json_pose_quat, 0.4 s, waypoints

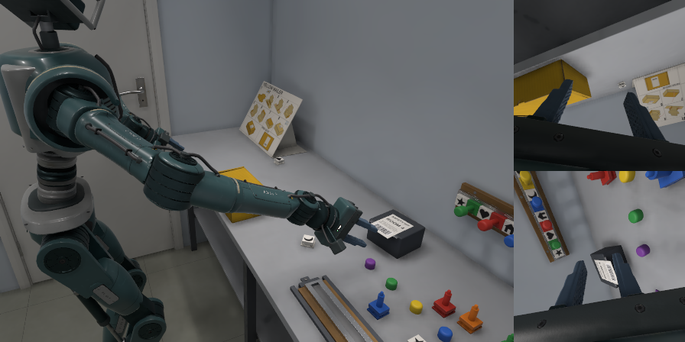R 621 -531 927, 84 -17 -52, -51 11 -85, 36. L 368 218 891, 75 -6 -66, 42 81 40, 70. Base. Camera 56 -1049 1456, 41 80 -44, 89 -45 0
{"right": {"position": [0.621, -0.531, 0.927], "rotation": [0.311, -0.548, 0.678, -0.379], "gripper": 0.036}, "left": {"position": [0.368, 0.218, 0.891], "rotation": [0.398, 0.290, 0.864, 0.099], "gripper": 0.070}, "base": [0.000, 0.000, 0.000]}

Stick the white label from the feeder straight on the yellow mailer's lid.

{"right": {"position": [0.622, -0.532, 0.926], "rotation": [0.312, -0.550, 0.677, -0.376]}, "left": {"position": [0.369, 0.219, 0.892], "rotation": [0.397, 0.289, 0.865, 0.099]}, "base": [-0.015, -0.061, 0.159]}
